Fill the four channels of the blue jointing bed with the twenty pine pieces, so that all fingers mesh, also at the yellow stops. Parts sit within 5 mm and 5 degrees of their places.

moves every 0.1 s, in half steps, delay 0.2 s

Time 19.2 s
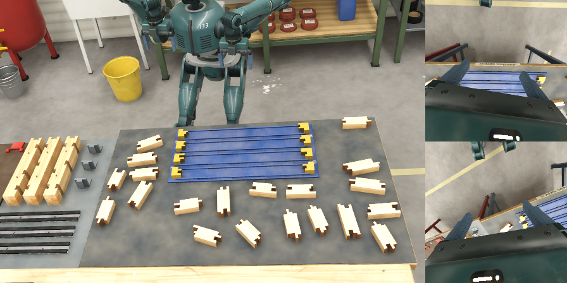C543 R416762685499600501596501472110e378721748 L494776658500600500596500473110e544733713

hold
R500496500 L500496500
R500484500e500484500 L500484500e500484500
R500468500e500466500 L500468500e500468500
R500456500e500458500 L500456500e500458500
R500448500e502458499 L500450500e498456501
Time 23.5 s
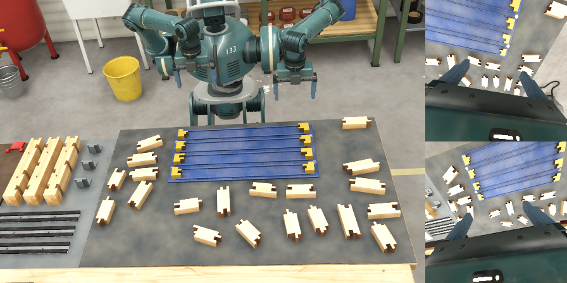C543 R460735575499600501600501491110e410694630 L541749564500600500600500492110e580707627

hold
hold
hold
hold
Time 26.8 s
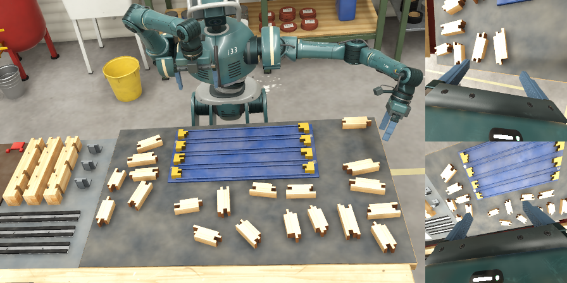C543 R460735573499600500600501491110e411693628 L617798556461587471519538590110e610762642

L461554457521502492500e473512435
L463540456518502489500e472504437
L467526457515504485500e471496440
L472514458512504482500e471488442
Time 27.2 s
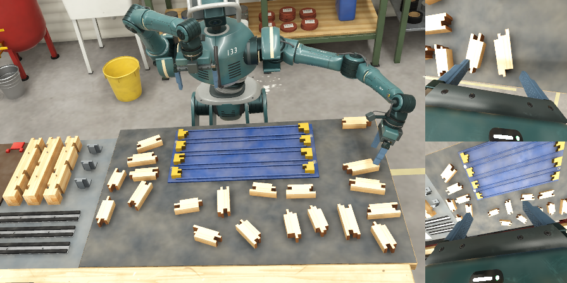C543 R460735573499600500600501491110e411694628 L608812547464592486521523595110e605768627

L478502460511504478500e469482450
L484492465509504479500e470480454
L487486468507502479500e473480462
L492480471505500480500e476478465
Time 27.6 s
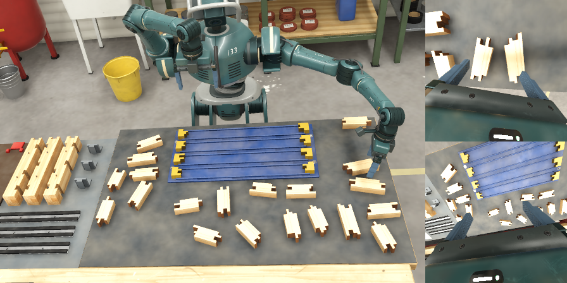C543 R460735573499600500600501491110e411694628 L602814538477597496527510596110e598765614

L495476474503500482500e478476473
L498478480501500483500e481478476
Re500498500 L499478482502502485500e482478480
L500482485501500489500
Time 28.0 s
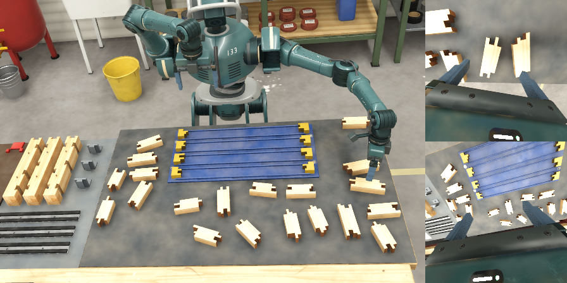C543 R460735573499600501600501491110e411694628 L601809532491600499528503596110e592760607

L501486489500500492500
L500490494500500494500
hold
hold
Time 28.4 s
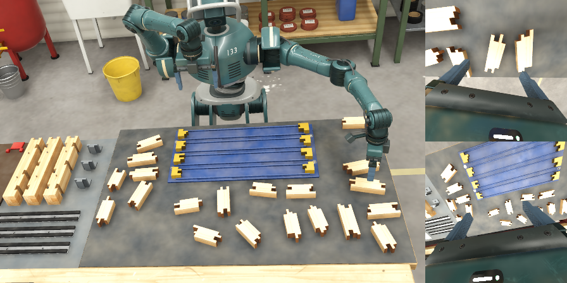C543 R460735573499600501600501491110e411694628 L601805529499600500529500596110e589757603

hold
hold
R473530487500504500460 L498526501498500501460
R446562470500506500460 L494552502498500501460
R426584459500508500460e433534475 L492564500500500500460
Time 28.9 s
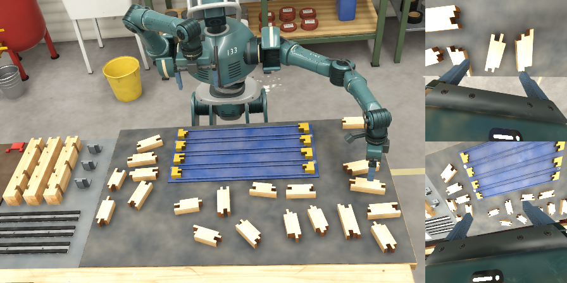C543 R460735573499600500600501491110e411694628 L601806529500600500528500596109e588757603

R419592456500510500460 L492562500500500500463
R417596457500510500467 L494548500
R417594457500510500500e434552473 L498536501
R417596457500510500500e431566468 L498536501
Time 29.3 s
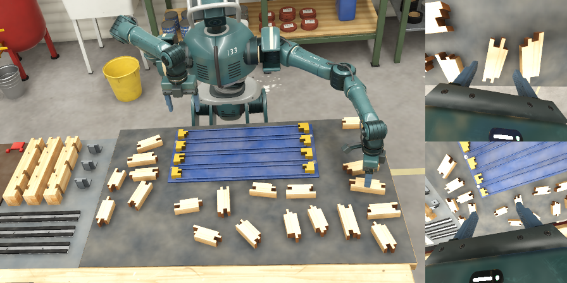C543 R444754564499600501599501484079e398700624 L599819529500600500528500596073e590762604

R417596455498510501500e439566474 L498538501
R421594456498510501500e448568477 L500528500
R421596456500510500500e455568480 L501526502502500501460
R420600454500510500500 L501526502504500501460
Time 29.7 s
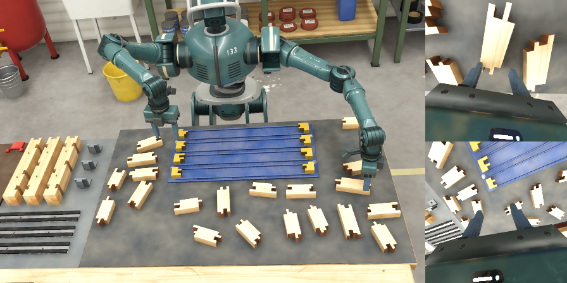C543 R425775555500600500597500477060e384713617 L599825529500600498528502596059e590765604

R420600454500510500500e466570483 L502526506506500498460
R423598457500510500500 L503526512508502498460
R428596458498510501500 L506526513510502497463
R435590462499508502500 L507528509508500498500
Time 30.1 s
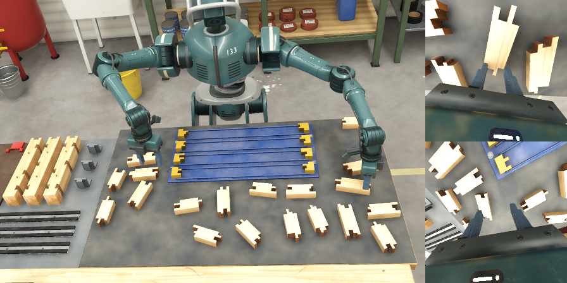C543 R407797546501600501595500469060e376728613 L598825528499600496528504596033e590765604

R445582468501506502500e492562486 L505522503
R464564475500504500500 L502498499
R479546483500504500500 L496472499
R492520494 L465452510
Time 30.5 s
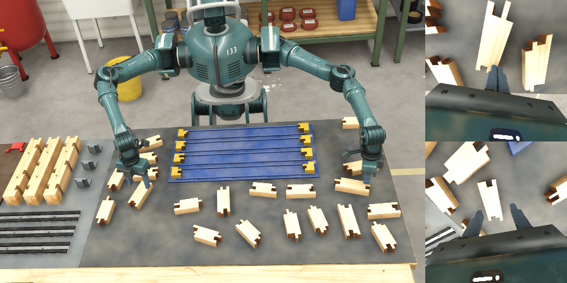C543 R394816539500600501593500464060e373742609 L599825530499600499528501596000e590765604

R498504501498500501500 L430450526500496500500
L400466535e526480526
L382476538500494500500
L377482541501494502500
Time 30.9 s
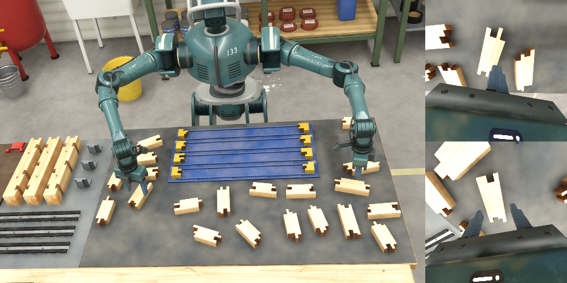C543 R392820538500600500593500463060e373746608 L589816533500600499527501596000e593762607

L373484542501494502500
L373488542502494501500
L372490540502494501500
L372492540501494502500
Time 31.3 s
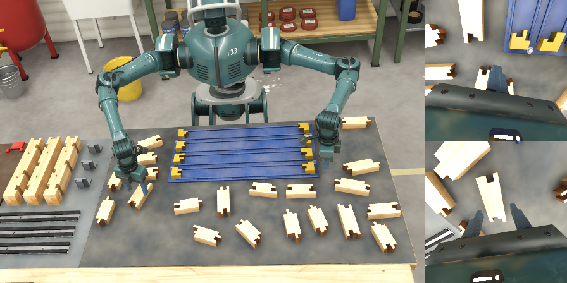C543 R392820538500600500593500463060e373746608 L562812542500600499523501597000e595760610

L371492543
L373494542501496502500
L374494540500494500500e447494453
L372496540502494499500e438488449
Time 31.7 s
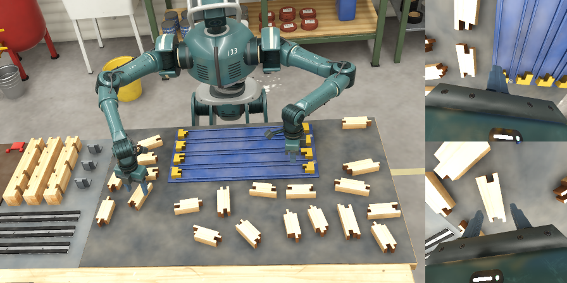C543 R392820538500600500593500463060e373746608 L534811551500600499519501598000e590760604

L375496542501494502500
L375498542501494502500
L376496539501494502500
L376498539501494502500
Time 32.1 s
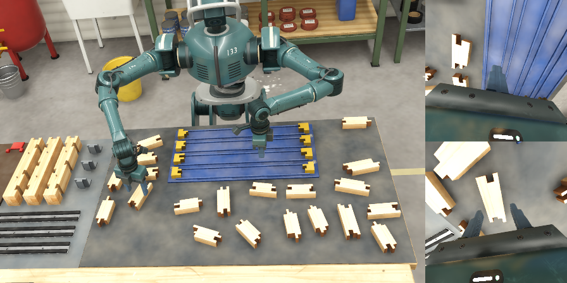C543 R392820538500600500593500463060e373746608 L506810560500600499515501599000e576758593

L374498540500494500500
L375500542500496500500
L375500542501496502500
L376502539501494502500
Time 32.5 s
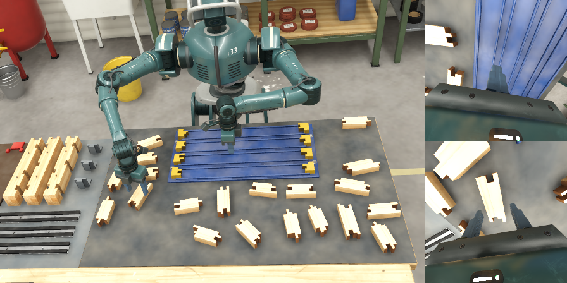C543 R392820538500600500593500463060e373746608 L478809569501600499511500599000e555758583

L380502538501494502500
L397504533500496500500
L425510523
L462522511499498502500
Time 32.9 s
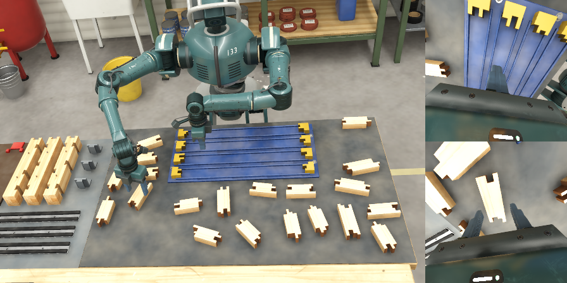C543 R392820538500600500593500463060e373746608 L451810578500600500507500600000e529758581

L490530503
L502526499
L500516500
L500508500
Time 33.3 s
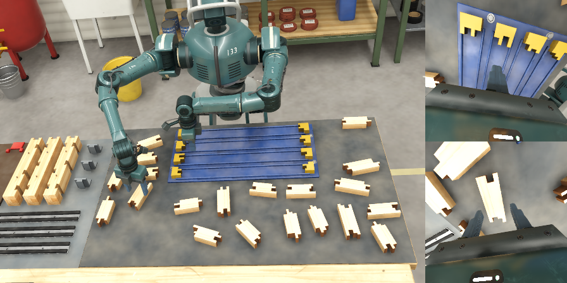C543 R392820538500600500593500463060e373746608 L444814580500600500505500600000e519760582

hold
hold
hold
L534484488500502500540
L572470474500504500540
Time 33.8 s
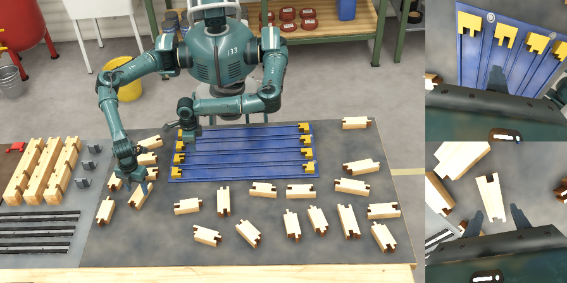C543 R392820538500600500593500463060e373746608 L444816580499600499505501600000e520761582

L600472463500506500540
L613484460500508500540
L619492458501508498538
L621494458501506498500
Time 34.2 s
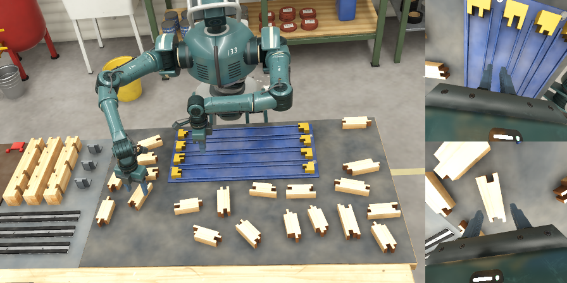C543 R392820538500600500593500463060e373746608 L457811575499600499508501600022e533759580

L623496457500506500500
L621498458500508500500
L619500458499508498500
L620502456499506498500
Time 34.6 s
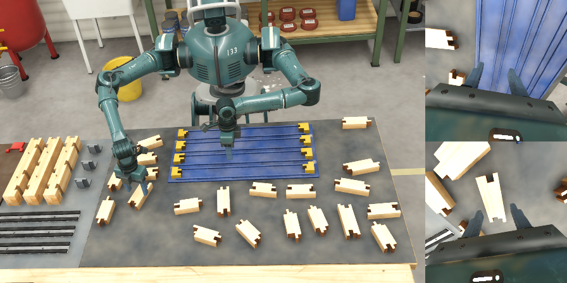C543 R392820538500600500593500463060e373746608 L484810566499600500513501599058e557759584

L620504456501506498500e574498541
L621504458502506499500e569496545
L621504458500508500500e561500545
L619506456499508498500e551504542
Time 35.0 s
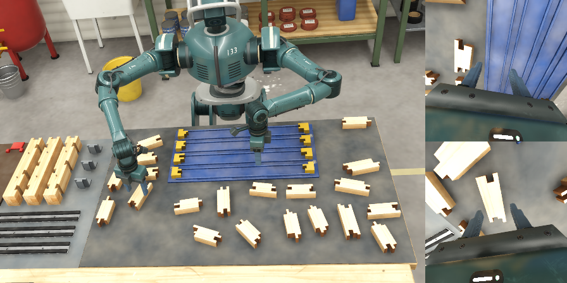C543 R392820538500600500593500463060e373746608 L511810556500600500519500598060e576759593

L619508456499506498500e541502536
L619508456499506498500e534500532
L621508458499508498500e527500528
L619510458499508498500
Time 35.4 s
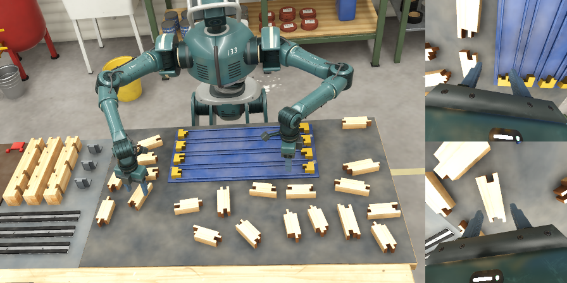C543 R392820538500600500593500463060e373746608 L537812547500600500524500597060e588760602

L623514457499506498500
L619516456500506500500
L608518461500508500500
L588520467
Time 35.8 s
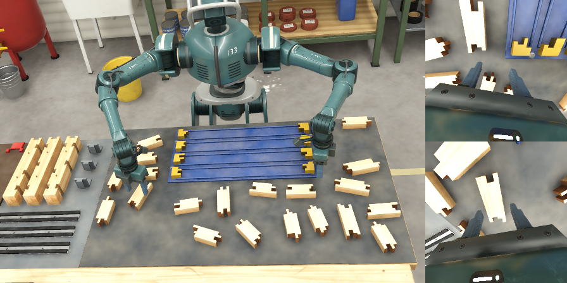C543 R392820538500600500593500463060e373746608 L563814537500600501529499596060e592760607

L566522475498504499500
L541520484
L518512491499502498500
L503504497
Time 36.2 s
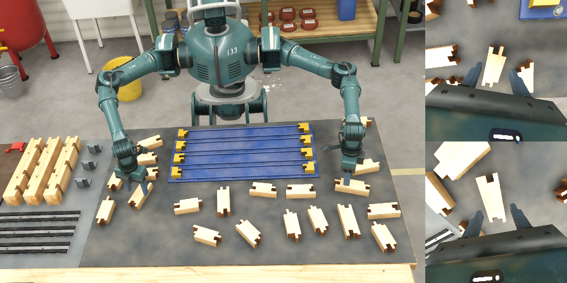C543 R392820538500600500593500463060e373746608 L584818530499600501533500595060e590762605

hold
L500500500
hold
L498502501
